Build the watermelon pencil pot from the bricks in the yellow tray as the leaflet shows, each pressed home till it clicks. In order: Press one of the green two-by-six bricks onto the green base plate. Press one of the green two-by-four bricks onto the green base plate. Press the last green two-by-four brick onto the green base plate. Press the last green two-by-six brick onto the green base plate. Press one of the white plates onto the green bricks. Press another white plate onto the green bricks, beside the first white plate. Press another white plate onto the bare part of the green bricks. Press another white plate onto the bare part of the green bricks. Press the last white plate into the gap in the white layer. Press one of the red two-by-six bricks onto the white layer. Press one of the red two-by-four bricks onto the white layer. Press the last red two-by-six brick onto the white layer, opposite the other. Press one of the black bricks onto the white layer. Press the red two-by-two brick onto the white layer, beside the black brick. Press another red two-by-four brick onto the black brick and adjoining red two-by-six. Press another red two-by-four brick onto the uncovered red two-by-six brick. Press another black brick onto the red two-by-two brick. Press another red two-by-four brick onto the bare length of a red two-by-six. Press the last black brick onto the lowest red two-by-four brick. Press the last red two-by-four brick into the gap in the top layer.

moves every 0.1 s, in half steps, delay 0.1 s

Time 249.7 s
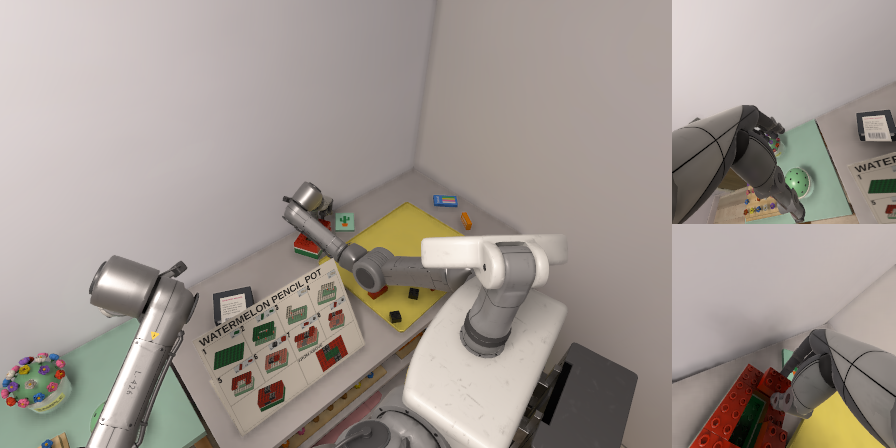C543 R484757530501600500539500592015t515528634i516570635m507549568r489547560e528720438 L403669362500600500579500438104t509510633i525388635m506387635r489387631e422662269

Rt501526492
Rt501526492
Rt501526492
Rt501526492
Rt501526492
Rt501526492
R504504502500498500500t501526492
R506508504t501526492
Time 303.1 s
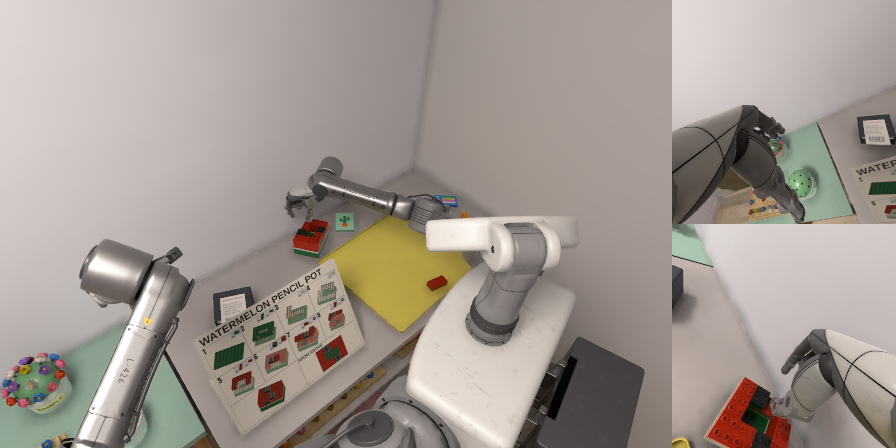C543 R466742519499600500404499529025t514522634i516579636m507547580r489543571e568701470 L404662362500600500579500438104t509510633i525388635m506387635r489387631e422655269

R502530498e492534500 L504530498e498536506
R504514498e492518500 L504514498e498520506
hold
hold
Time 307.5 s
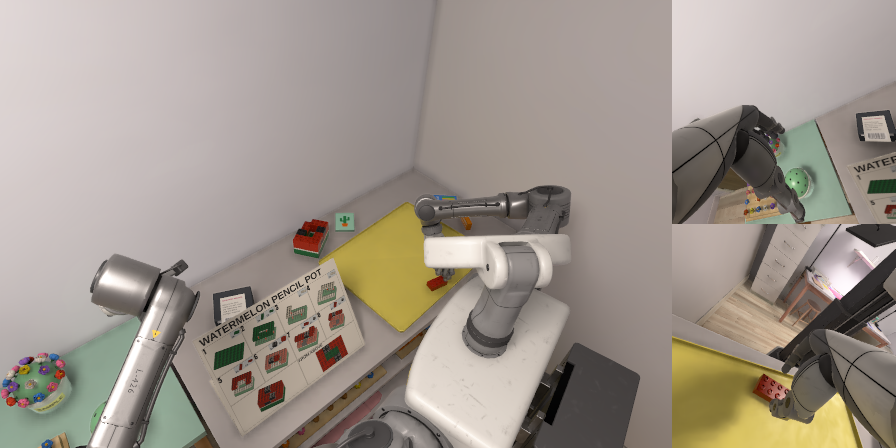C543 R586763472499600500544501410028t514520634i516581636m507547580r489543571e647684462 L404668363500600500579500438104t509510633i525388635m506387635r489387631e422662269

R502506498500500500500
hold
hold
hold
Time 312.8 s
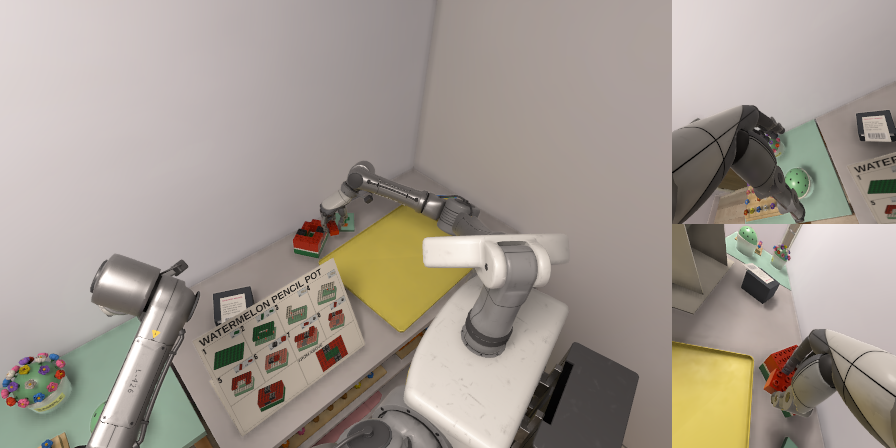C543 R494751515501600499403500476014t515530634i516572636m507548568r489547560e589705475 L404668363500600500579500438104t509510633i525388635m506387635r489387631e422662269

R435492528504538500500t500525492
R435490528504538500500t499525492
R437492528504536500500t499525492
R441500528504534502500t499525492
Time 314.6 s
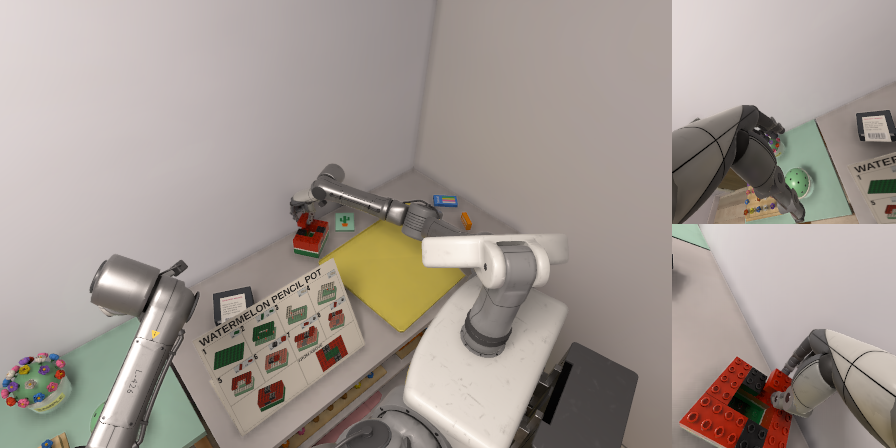C543 R468754528500600500404500528014t515530634i516571636m507548568r489547560e564705471 L404669363500600500579500438104t509510633i525388635m506387635r489387631e422662269

R506506502t498525492
R504506500t498525492
R504510496t498525491i505473490
R504516494t498525491
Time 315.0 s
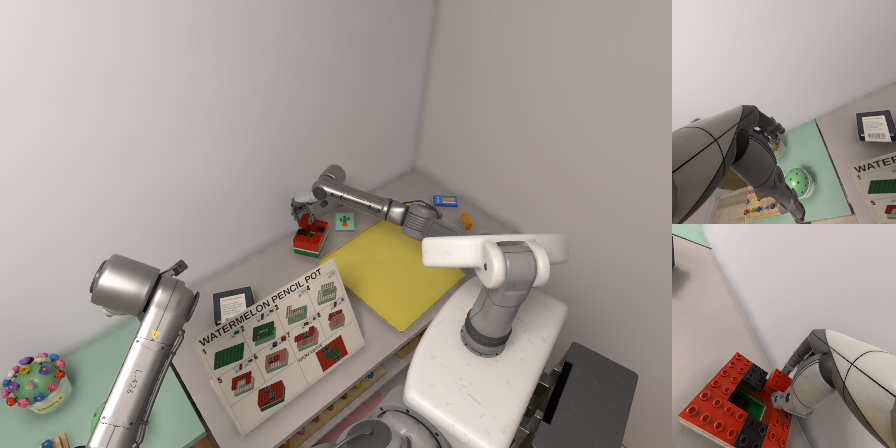C543 R469756528500600500404500527014t515530634i516571636m507548568r489547560e564706471 L404669363500600500579500438104t509510633i525388635m506387635r489387631e422662269

R504516494t498525492
R504514494t497525492
R504510494t498525492i503474491
R502506496t498525492
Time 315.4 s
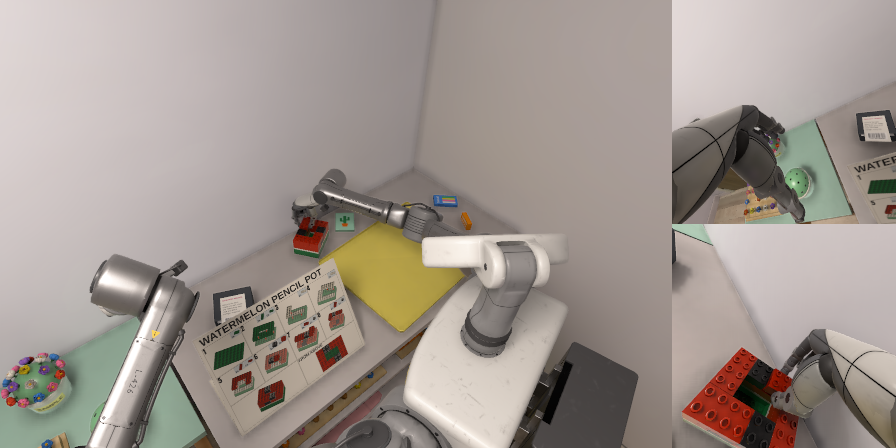C543 R469759527500600500404500527014t515530634i518571636m507548568r489547560e564707470 L404669363500600500579500438104t509510633i525388635m506387635r489387631e422662269

Rt498525492
Rt497525492
Rt498525492
Rt498525492
Rt498525492
Rt498525492
Rt498525492 L502498498
Rt498525492
Rt498525492
Rt498525492
R502498498500502500500t498525492
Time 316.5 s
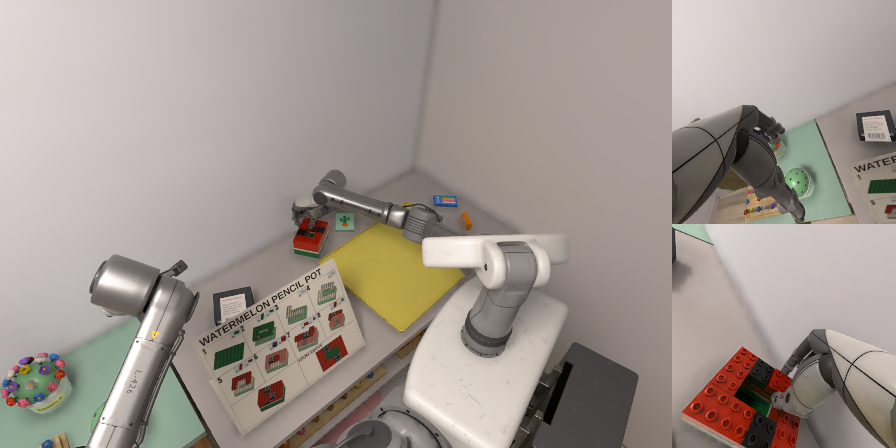C543 R469760527500600500404500527014t515529634i517571636m507548568r489547560e564708469 L404668362500600500579500438104t509510633i525388635m506387635r489387631e422662269

R502498498500504500500t498525492
Rt498526492
Rt498526492
R502500498t498525492
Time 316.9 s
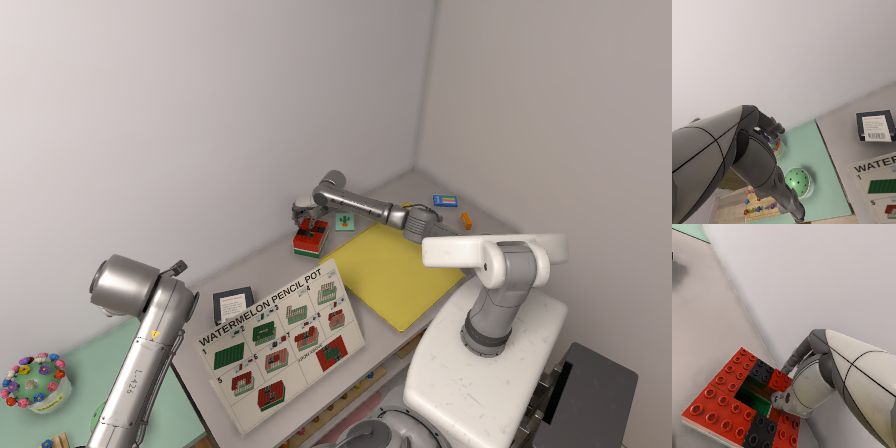C543 R469760527500600500404500529014t515530634i517571636m507548568r489547560e564708469 L404669362500600500579500438104t509510633i525388635m506387635r489387631e422662269

Rt498525492
Rt498525492
Rt498525492
Rt498526492
Rt498526492
Rt498525492
Rt498525491
Rt498525491
Rt498525492
R502504498t498525492
R502506498t498519495i502480494
Rt499507499i501493499
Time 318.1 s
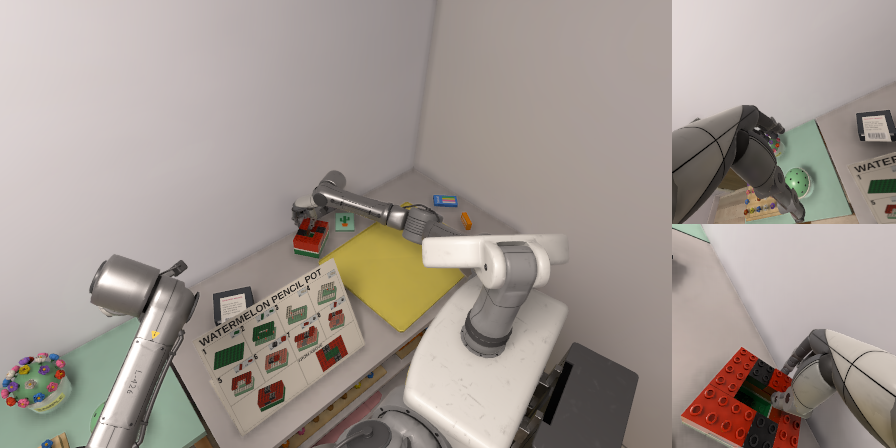C543 R469760527500600500404500529014t515530634i517571636m507548568r489547560e564708469 L404668362500600500579500438104t509510633i525388635m506387635r489387631e422662269

R502502498t500499500i501500500
Ri501501500
R502500498
Rt500500499i500501500
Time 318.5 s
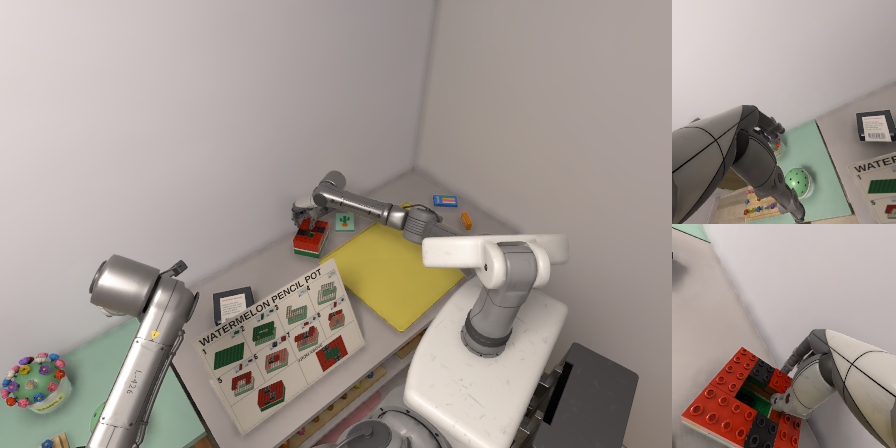C543 R469761527500600500404500529017t515527634i517573636m507548568r489547560e564708469 L404669362500600500579500438104t509510633i525388635m506387635r489387631e422662269

R504494498t500498500i500503500
R504482498t499494500i499507500m500499504r500499503
R502472500t500501500i499497499m499499512r500497511
R500468498t501505500i499494499
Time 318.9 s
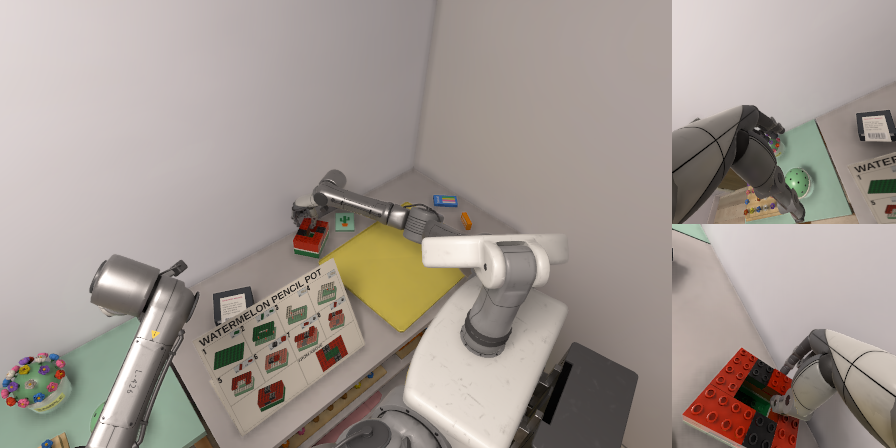C543 R469758527500600500404500529022t514524634i517578636m507547570r489546562e565708470 L404668362500600500579500438104t509510633i525388635m506387635r489387631e422662269

R500470498500498502500t501508500
R496480502500488504500t501504500i500496500
R492492506500474506500t501503500i500496500
R492498508500468508500t500503500i500496500
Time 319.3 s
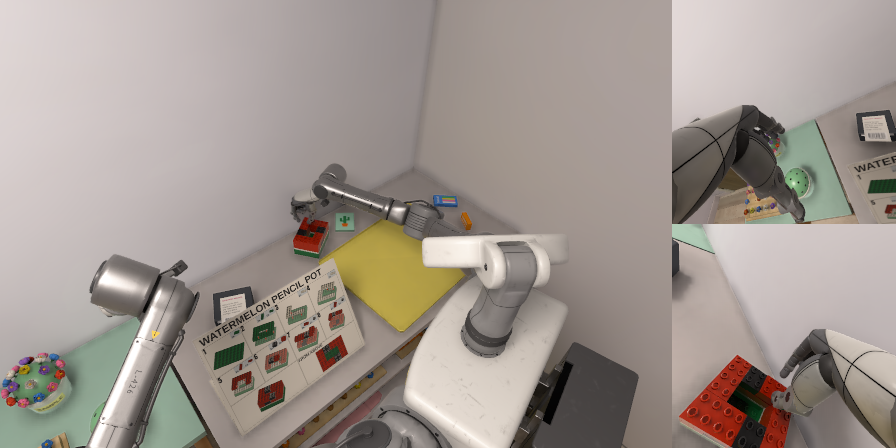C543 R468754528498600500403498522012t515531634i517571635m506547580r489544571e565706471 L404668362500600500579500438104t509510633i525388635m506387635r489387631e422662269

R490498506502466508500
R490498506502466508500t500504499i500495499
R492496506502470508500t501513496i502486496m500500497r500500497
R496496500500482506500t500501500i500500501m500500501r500499500
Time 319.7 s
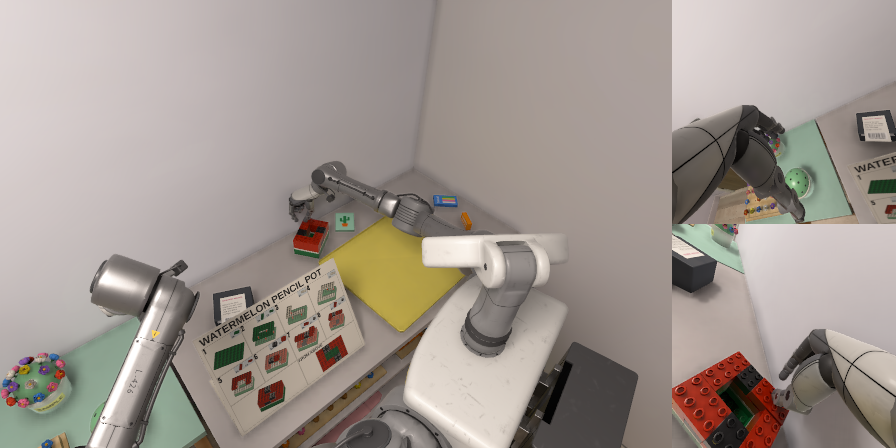C543 R465754530492600500400492497005t516535634i517565635m506547580r489544571e556700471 L404669363500600500579500438104t509510633i525388635m506387635r489387631e422662269

R500496496500494502500t500503499i501497499m501500500r500499500
Rt499494502i499507502m500500502r500500502
hold
hold
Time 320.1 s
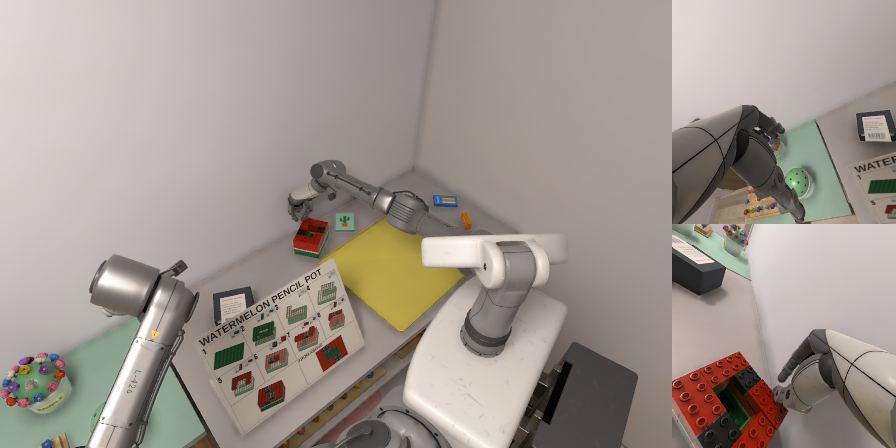C543 R464754530490599499401490492002t516537633i517563635m507547580r489543571e552696470 L404668362500600500579500438104t509510633i525388635m506387635r489387631e422662269

hold
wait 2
R504496496
R506496496
hold
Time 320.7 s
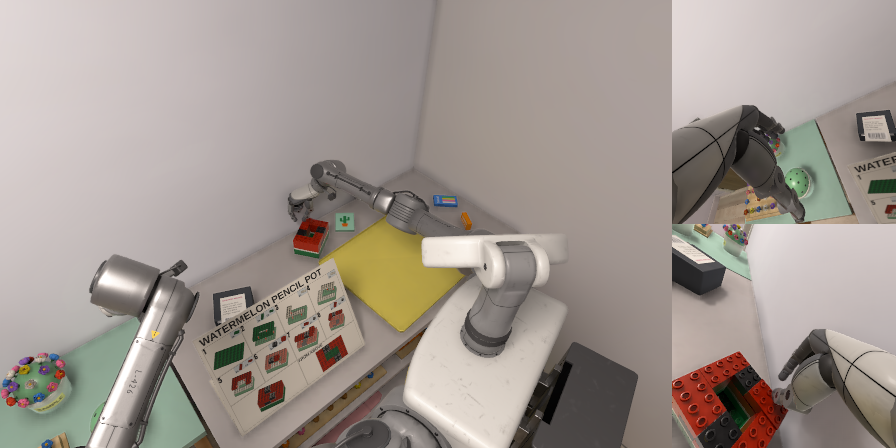C543 R464754530490600499401490492006t516535634i517566635m507547580r489544571e552696470 L404669362500600500579500438104t509510633i525388635m506387635r489387631e422662269

hold
hold
R504500494
R506504494
R506508496
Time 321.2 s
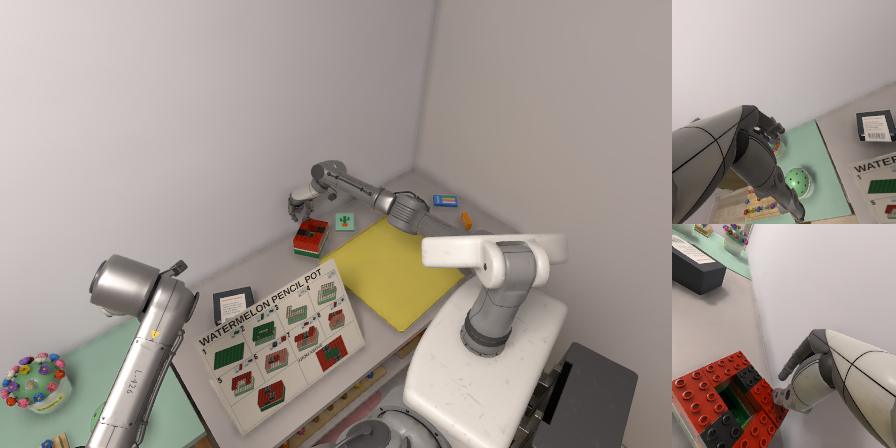C543 R465754530490600499401490492006t516535634i517566635m507547580r489544571e553697471 L404669362500600500579500438104t509510633i525388635m506387635r489387631e422662269

R504510498
R502512496
R502516496
R502524496
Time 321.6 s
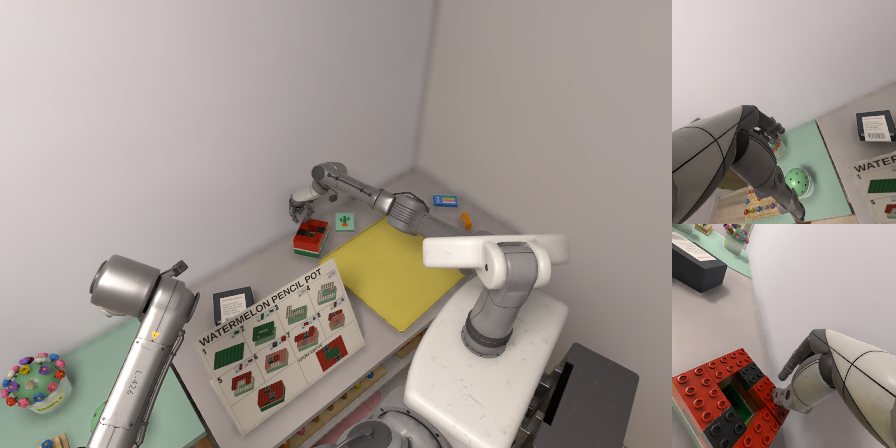C543 R465756530490600499401490492005t516535634i517566635m507547580r489544571e552697470 L404668362500600500579500438104t509510633i525388635m506387635r489387631e422662269

R502526496t500498501
R502528494
R500530494t499497502
R500530496
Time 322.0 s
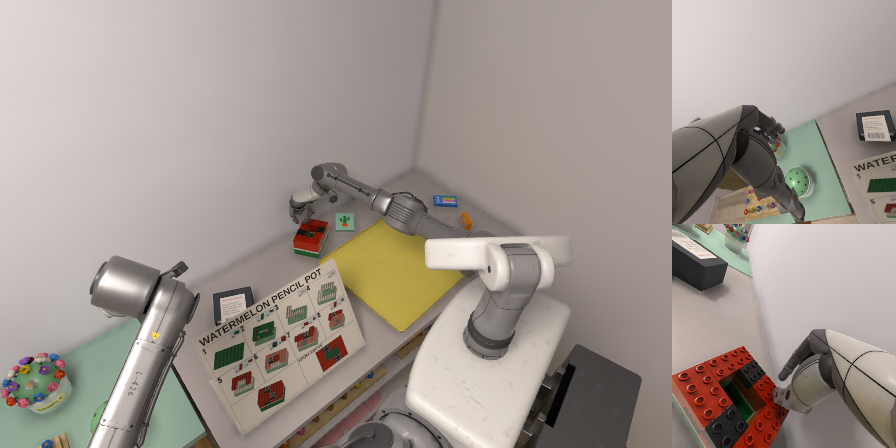C543 R466757530490600500401490492004t516536633i517566635m507547580r489544571e550696470 L404668362500600500579500438104t509510633i525388635m506387635r489387631e422662269

R500532496t499497502
R502534496
hold
Rt499497501
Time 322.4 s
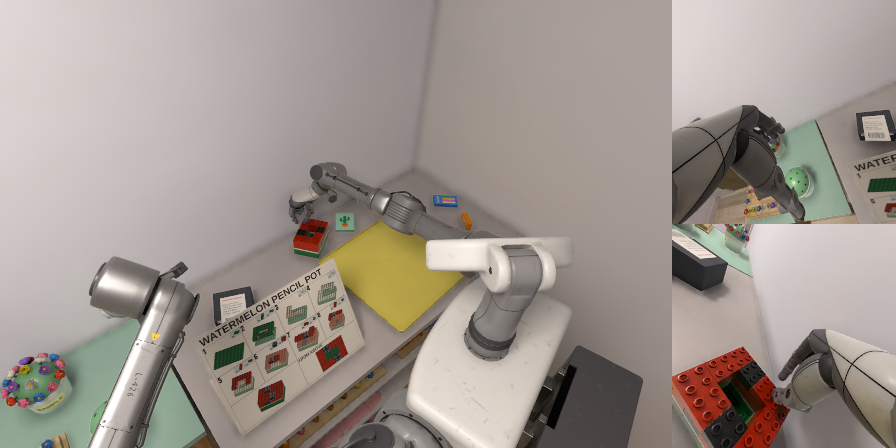C543 R465756530491600500401491492005t516535634i517566635m507547580r489544571e548695469 L404668362500600500579500438104t509510633i525388635m506387635r489387631e422662269

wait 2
R502520496
R502506496t499497501
R502498496
R504490496
